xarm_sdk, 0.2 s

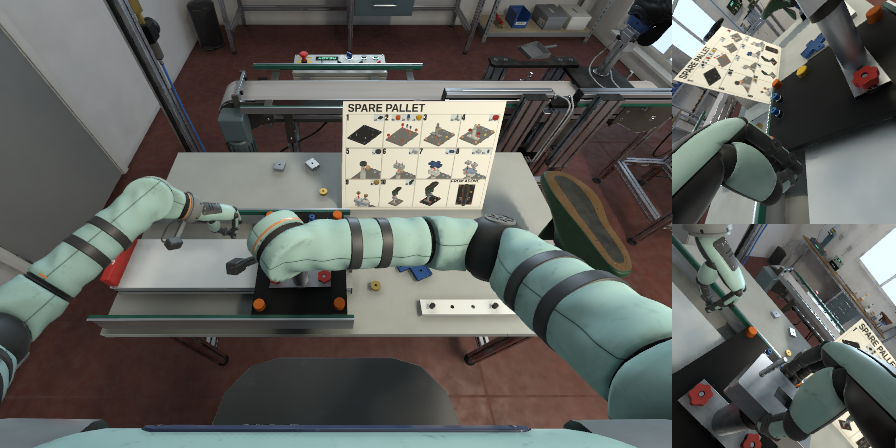R 365 87 210, 0 0 -100, 100 6 0, 38, tips 12 13 105, 17 64 105, 4 64 105. L 459 250 119, 0 0 -100, -50 86 0, 0, tips 12 -37 100, 21 -38 104, 5 -40 104. Base. Head 0 54. Camera 76 2 717, 57 0 -82, 0 -100 0
right.set_servo_cartesian([364.5, 86.9, 209.7, -179.9, 0.0, 93.2])
right.set_gripper_position(404)
right.move_thumb(12.0, 12.9, 104.6)
right.move_index(17.3, 63.6, 105.3)
right.move_middle(3.5, 63.9, 105.1)
left.set_servo_cartesian([459.5, 250.0, 119.1, -179.9, 0.0, -149.8])
left.set_gripper_position(0)
left.move_thumb(12.2, -36.7, 100.2)
left.move_index(20.6, -38.4, 104.2)
left.move_middle(4.8, -40.1, 104.3)
base.move(0.0, 0.0, 0.0)
head.move(0.1, 54.3)

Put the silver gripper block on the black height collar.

right.set_servo_cartesian([364.6, 86.9, 204.2, -179.9, 0.0, 93.2])
right.set_gripper_position(255)
right.move_thumb(12.0, 17.9, 104.6)
right.move_index(17.3, 60.6, 105.3)
right.move_middle(3.5, 61.9, 105.1)
left.set_servo_cartesian([459.6, 250.0, 119.1, -179.9, 0.1, -149.8])
left.move_thumb(12.2, -29.7, 101.2)
left.move_index(21.3, -42.6, 105.8)
left.move_middle(4.4, -41.9, 106.1)
